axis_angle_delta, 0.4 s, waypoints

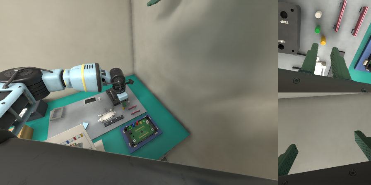R 632 54 1461, 76 56 -33, -17 -33 -93, 110. L 480 168 939, 0 0 -100, -79 -62 0, 26. Base. Camera 127 11 1418, 69 9 -71, 14 -99 0

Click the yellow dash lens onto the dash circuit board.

right position: 0.0 0.0 0.0; rotation: -0.48 0.87 0.14 0.1
left position: 0.3 0.2 -4.1; rotation: -0.20 -0.94 -0.29 0.2
base: 0.0 0.0 0.0
